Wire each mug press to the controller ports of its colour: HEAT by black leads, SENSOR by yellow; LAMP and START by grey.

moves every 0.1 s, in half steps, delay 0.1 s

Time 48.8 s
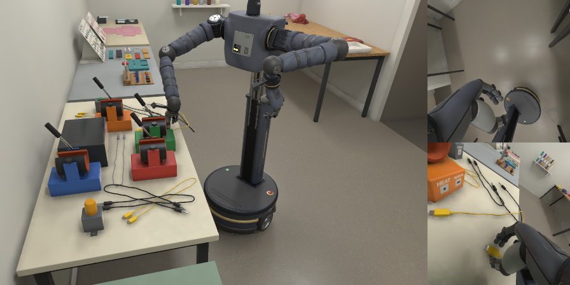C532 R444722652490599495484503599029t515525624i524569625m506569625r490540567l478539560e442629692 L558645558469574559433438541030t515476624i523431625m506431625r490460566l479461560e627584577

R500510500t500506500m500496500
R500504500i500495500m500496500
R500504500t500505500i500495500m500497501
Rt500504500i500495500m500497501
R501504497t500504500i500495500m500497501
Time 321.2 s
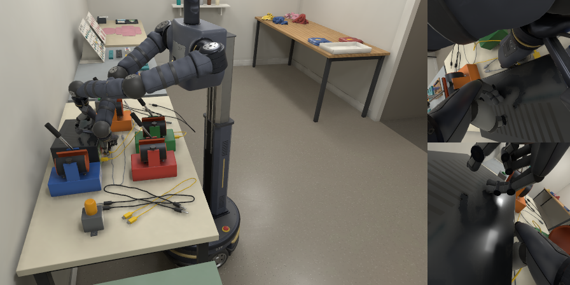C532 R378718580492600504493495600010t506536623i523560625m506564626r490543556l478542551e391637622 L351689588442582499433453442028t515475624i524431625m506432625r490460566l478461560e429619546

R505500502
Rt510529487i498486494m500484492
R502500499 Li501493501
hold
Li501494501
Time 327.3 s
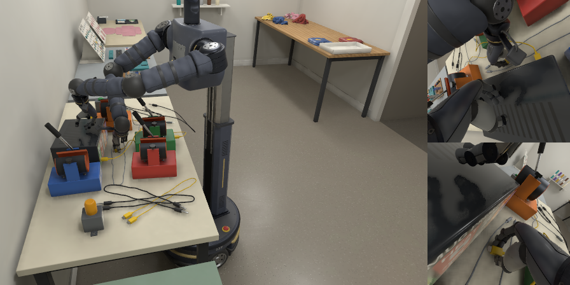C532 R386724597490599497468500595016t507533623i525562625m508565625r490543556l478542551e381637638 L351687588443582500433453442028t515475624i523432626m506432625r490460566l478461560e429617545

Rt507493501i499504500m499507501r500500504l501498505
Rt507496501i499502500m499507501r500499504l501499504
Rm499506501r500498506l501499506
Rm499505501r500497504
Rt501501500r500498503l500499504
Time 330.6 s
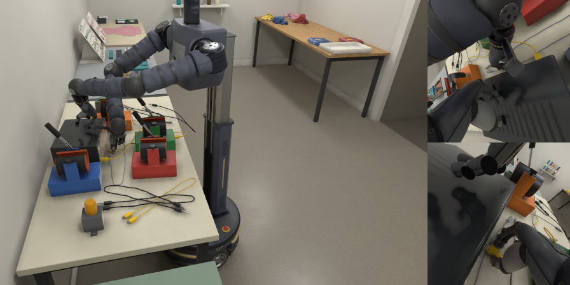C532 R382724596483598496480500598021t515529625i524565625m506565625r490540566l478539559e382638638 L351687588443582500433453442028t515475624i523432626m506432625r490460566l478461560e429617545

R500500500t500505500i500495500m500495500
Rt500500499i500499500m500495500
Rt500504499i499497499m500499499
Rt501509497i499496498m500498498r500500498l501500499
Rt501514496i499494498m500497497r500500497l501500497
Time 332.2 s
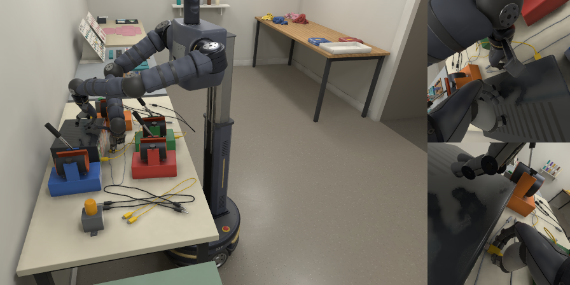C532 R382724596483598496480500598014t515532624i524561625m507561625r491541558l479540553e382638637 L351687588443582500433453442028t515475624i523432626m506432625r490460566l478461560e429617545

R500506500
Rr500501499l500501499
hold
R500506500
R500506500500500500500
hold
Rt502515496i499493498m499494498r500501500
Rt503524491i498488496m499489495l501500501
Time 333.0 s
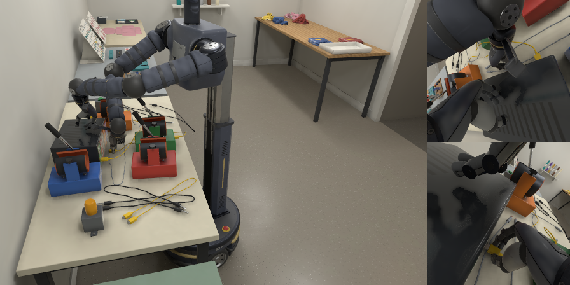C532 R382724595483598497480500598012t515533624i524560625m507560624r490543557l479542552e382638637 L351687589443582500433453442028t515475624i523432626m506432625r490460566l478461560e429617545

Rt504530487i497485494m499486493
Rt504530487m499486494l501500500
Rl500500499
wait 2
R502484499
R507464495
R517462484500498500500
R526472475
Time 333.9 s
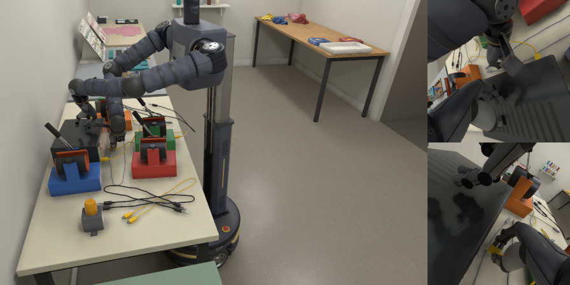C532 R382720595483598496480500598012t515533624i524560625m507560625r490543556l478542551e381636638 L351687588443582500433453442028t515475624i523432626m506432625r490460566l478461560e429617545

R516482476500502500500
R498488479497506499500
R490500467495508498500
R493508453492508497500
R491510454 L500502500
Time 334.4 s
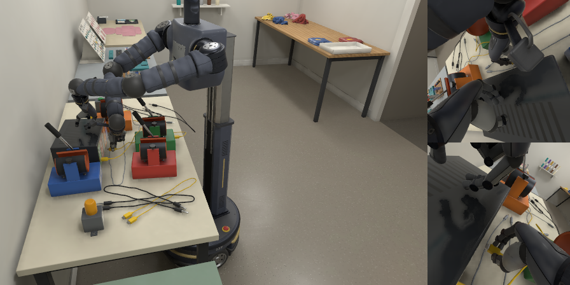C532 R384717587484599495484503599012t515533624i524560625m507560625r490543556l478542551e382635633 L351687589443582500433453442028t515475624i523432626m506432625r490460566l478461560e429617545

R483504466496502500500
R488500483
R494500496
hold
hold
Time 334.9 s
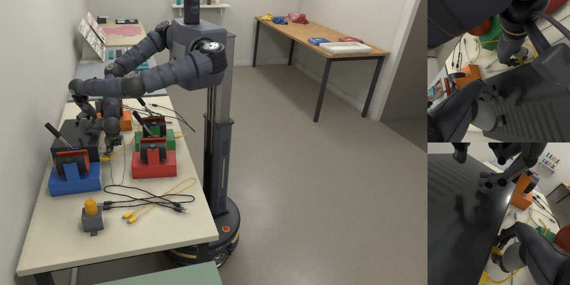C532 R381718581484598492485505599012t515533624i524560625m507560625r490543556l478542551e385635628 L351687588443582500433453442028t515475624i523432626m506432625r490460566l478461560e429618545

R499500498 L500506500
R497500497 L502512499
hold
R498498501 L500504500
hold
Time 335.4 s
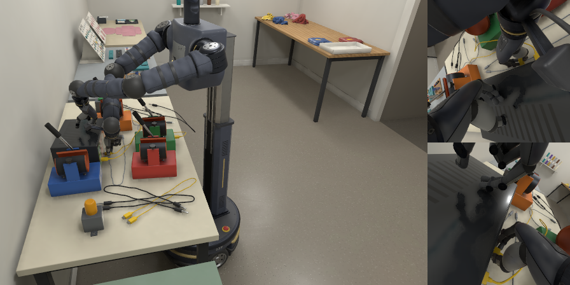C532 R381718580484598492485505599012t515533624i524560625m507560625r490543556l478542551e385635628 L351689588443582500433453442028t515475624i523432626m506432625r490460566l478461560e429618545

hold
R500500500
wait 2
R498500501
R496500500
hold
R496500500m499485493r500500499
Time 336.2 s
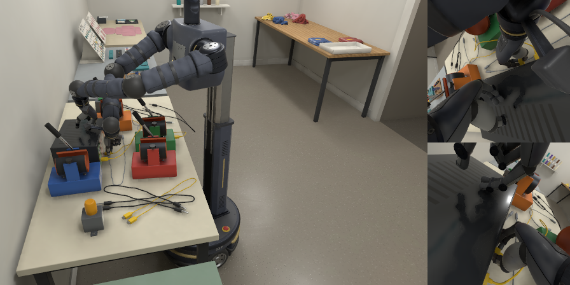C532 R381718580484598492485505599012t514533624i524560625m507560625r490543556l478542551e385635628 L351689589443582500433453442028t515475624i523432626m506432625r490460566l478461560e429618546

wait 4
L497500499
hold
hold
hold
R493500499
R490500498
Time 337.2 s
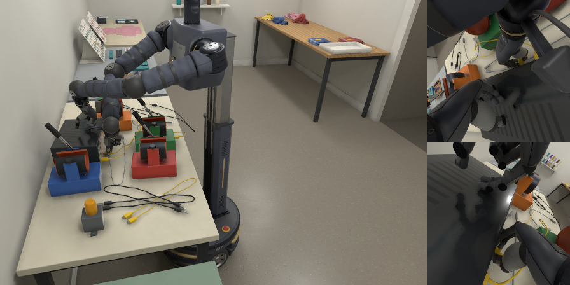C532 R381718580484598492485505599012t514533624i524560625m507560625r490543556l478542551e385635628 L351689588443582500433453442028t515475624i523432626m506432625r490460566l478461560e429618546

hold
Rt506529488m498484492
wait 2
R495500498
R497500499
R500500500
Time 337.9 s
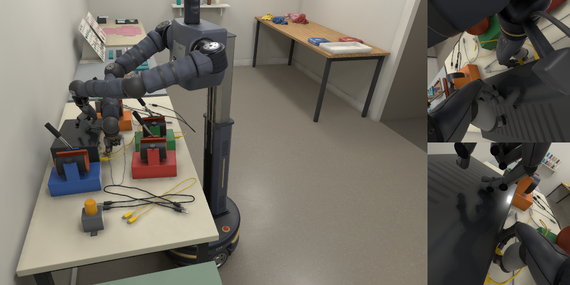C532 R381718580485599492485505599012t514533624i523560625m507560625r490543556l478542551e385635628 L351689589443582500433453442028t515475624i523432626m506432625r490460566l478461560e429618546

R503500501
R503502501
R504504500
R503502501
R498500501
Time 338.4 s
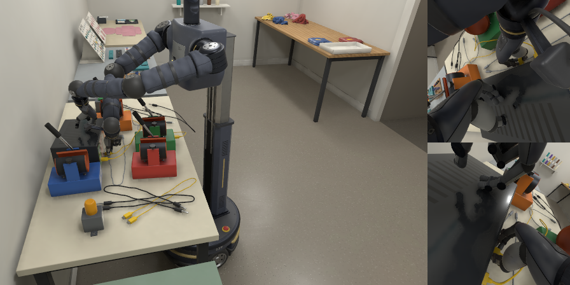C532 R381718580484598492485505599012t515533624i524560625m507560625r490543556l478542551e386635628 L351689588443582500433453442028t515475624i523432626m506432625r490460566l478461560e429618546

R493500499
R492500497
R493500499
hold
hold
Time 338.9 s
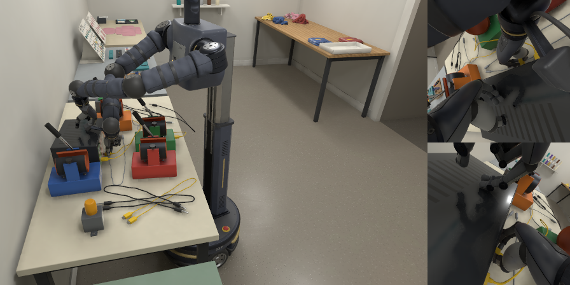C532 R381718580484598492485506599012t514533624i524560625m507560625r490543556l478542551e386635628 L351689588443582500433453442028t515475624i523432626m506432625r490460566l478461560e429618546

R498500501
R503498501
R504494500
R504492500
R503494501
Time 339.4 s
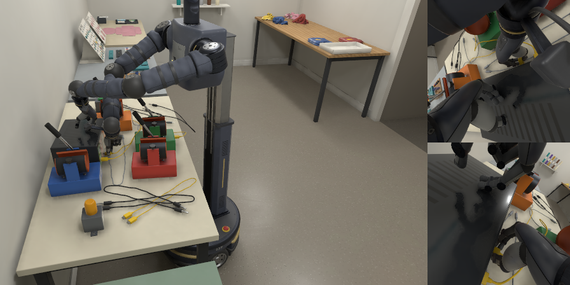C532 R381718580484598492485506599012t515533624i524560625m507560625r490543556l478542551e385635628 L351689588443582500433453442028t515475624i523432626m506432625r490460566l478461560e429618546

R498498501
R493500499
R493500499
R495500498i498486495
hold
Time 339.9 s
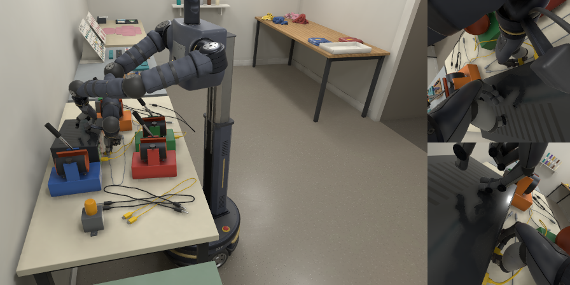C532 R381717580484598492485505599012t515533624i524560625m507560625r490543556l478542551e385634628 L351689588443582500433453442028t515475624i523432626m506432625r490460566l478461560e429618546

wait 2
R498500501
R503500501
R503498501
R504496500
R502496499
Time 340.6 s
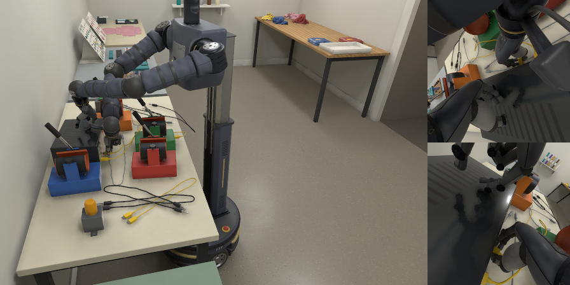C532 R381717581484598492485505599012t516533624i524560625m507560625r490543556l478542551e385634628 L351689588443582500433453442028t515475624i523432626m506432625r490460566l478461560e429618546

R498498501
R496500500
R493500499
hold
hold
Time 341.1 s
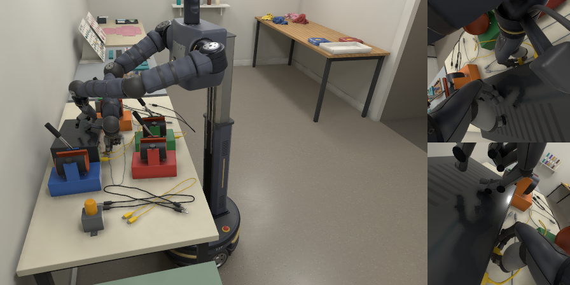C532 R381717580484598492485505599012t516533624i524560625m507560625r490543556l478542551e385634628 L351689588443582500433453442028t515475624i523432626m506432625r490460566l478461560e429618546

hold
R497500499
R503500501
R503502503
R504504505
R501504502
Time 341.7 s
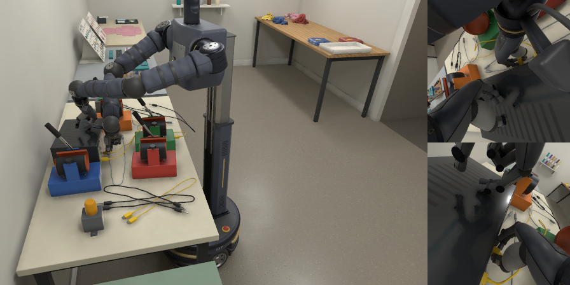C532 R381717581484598492485506599012t516533624i524560625m507560625r490543556l478542551e385634628 L351689588443582500433453442028t515475624i523432626m506432625r490460566l478461560e429618546

R498502501
R496500500
R493498499
R493498499
hold
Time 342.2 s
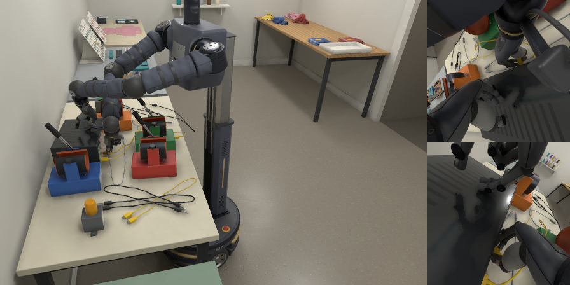C532 R381717581484598492485505599012t515533624i524560625m507560625r490543556l478542551e385634628 L351689588443582500433453442028t515475624i523432626m506432625r490460566l478461560e429618546

hold
hold
R497500499
R502500499
R505500496
R506500493
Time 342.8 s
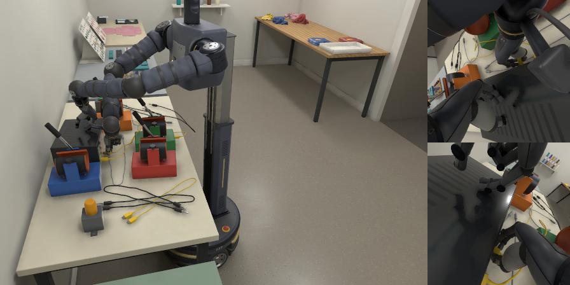C532 R381717581484598492485505599012t516533624i524560625m507560625r490543556l478542551e385634628 L351689588443582500433453442028t515475624i523432626m506432625r490460566l478461560e429618546

R503500497
R497500499
R493500499
R493498499
hold
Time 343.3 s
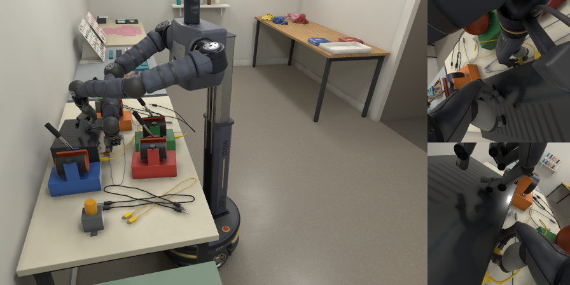C532 R381717580484598492485505599012t516533624i524560625m507560625r490543556l478542551e385634627 L351689588443582500433453442028t515475624i523432626m506432625r490460566l478461560e429618546

hold
R495502498
hold
hold
R498500501
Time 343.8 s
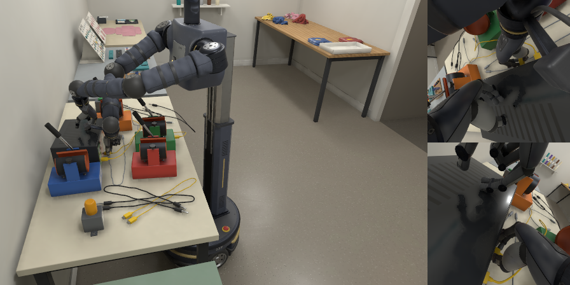C532 R381717580484598492485505599012t516533624i524560625m507560625r490543556l478542551e385634627 L351689588443582500433453442028t515475624i523432626m506432625r490460566l478461560e429618546

R503500501
R504500498
R506502498
R503500497
R499500498t503529487i498487495
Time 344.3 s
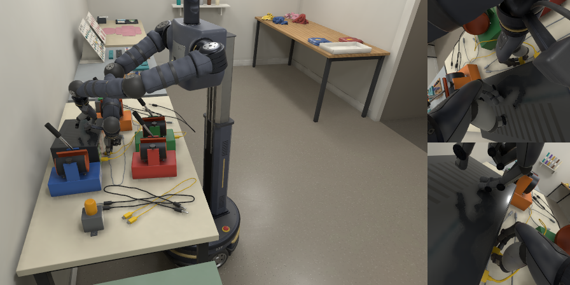C532 R381717580484598492485505599012t516533624i524560625m507560625r490543556l478542551e386635627 L351689588443582500433453442028t515475624i523432626m506432625r490460566l478461560e429618546

R493500499
R493500499
R493498499
hold
hold
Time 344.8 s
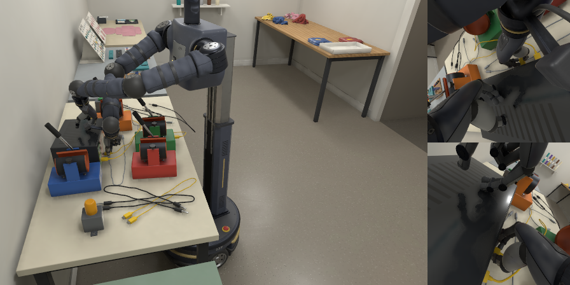C532 R381717580484598492485505599012t514533624i525560625m507560625r490543556l478542551e386634627 L351689589443582500433453442028t515475624i523432626m506432625r490460566l478461560e429618546

R497500499
R502500499
R503502501
R503504503
Rt505529488i497488496
R498502501
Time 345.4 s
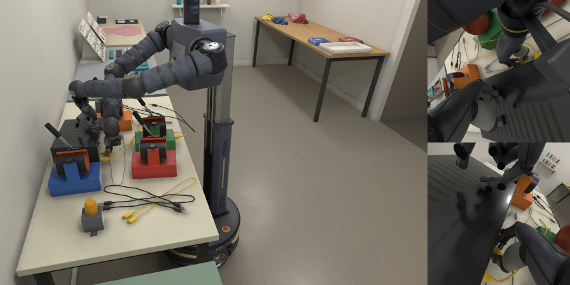C532 R381718580484598492485505599012t515533624i525560625m507560625r490543556l478542551e386635627 L351689588443582500433453442028t515475624i523432626m506432625r490460566l478461560e429618546

R493500499
R493500499
hold
R493500499
hold
